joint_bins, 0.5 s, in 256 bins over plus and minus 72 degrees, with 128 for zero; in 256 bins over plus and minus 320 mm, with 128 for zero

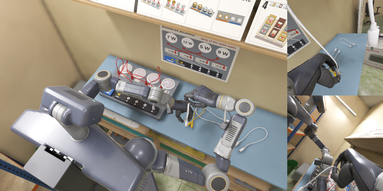R joints 72 78 -51 78 148 -101 -58, 391 -277 355, 0 65 -76, 0 76 65, 0, tips 18 39 106, 19 51 108, 6 45 63, -11 43 56, -22 42 51. L joints -9 78 -82 75 62 -51 52, 421 -270 124, -22 -31 -93, -73 68 -5, 19, tips 15 -30 124, 24 -64 125, 6 -64 125, -11 -40 66, -22 -39 60. Torso joints 525. Base. Camera -112 -419 1202, 44 33 -83, 47 -88 -9

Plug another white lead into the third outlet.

128 128 128 128 128 128 128 1 128 128 128 128 128 128 128 128 128 128 128 128 128 128 128 128 128 128 128 128 128 128 30 128 127 128 128 130 128 128 129 128 128 128 128 128 128 128 128 128 128 128
